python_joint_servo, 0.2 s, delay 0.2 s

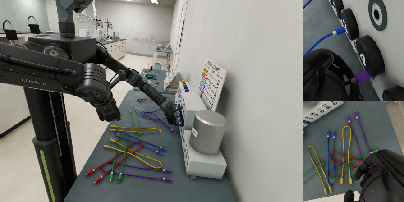R joints 26 110 -34 129 138 -57 73, 328 -254 364, -24 92 -32, 43 -19 -88, 11, tips 14 23 91, 15 56 92, 5 37 62, -8 34 55, -18 33 50. L joints 55 18 -78 55 28 -71 151, 642 176 39, 45 -25 -86, -2 -96 27, 0, tips 15 -33 90, 15 -53 91, 5 -37 57, -8 -35 50, -18 -33 46. Torso joints 876. Base. Camera 470 -755 628, -1 91 -41, 99 6 9
right.servo_j([0.452, 1.919, -0.589, 2.251, 2.415, -0.992, 1.278])
right.gripper.move(0.011)
right.move_thumb(0.014, 0.023, 0.091)
right.move_index(0.015, 0.056, 0.092)
right.move_middle(0.005, 0.037, 0.062)
right.move_ring(-0.008, 0.034, 0.055)
right.move_little(-0.018, 0.033, 0.050)
left.servo_j([0.955, 0.307, -1.361, 0.960, 0.487, -1.243, 2.636])
left.gripper.move(0.000)
left.move_thumb(0.015, -0.033, 0.090)
left.move_index(0.015, -0.053, 0.091)
left.move_middle(0.005, -0.037, 0.057)
left.move_ring(-0.008, -0.035, 0.050)
left.move_little(-0.018, -0.033, 0.046)
torso.move(0.876)
base.move(0.000, 0.000, 0.000)

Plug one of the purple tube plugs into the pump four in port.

right.servo_j([0.454, 1.922, -0.591, 2.253, 2.416, -0.991, 1.278])
right.move_thumb(0.015, 0.023, 0.090)
right.move_index(0.015, 0.055, 0.092)
right.move_ring(-0.009, 0.034, 0.055)
right.move_little(-0.018, 0.033, 0.051)
left.servo_j([0.956, 0.307, -1.360, 0.962, 0.487, -1.243, 2.634])
left.gripper.move(0.011)
left.move_thumb(0.015, -0.023, 0.090)
left.move_index(0.014, -0.057, 0.092)
left.move_middle(0.005, -0.036, 0.062)
left.move_ring(-0.008, -0.034, 0.055)
left.move_little(-0.017, -0.033, 0.049)
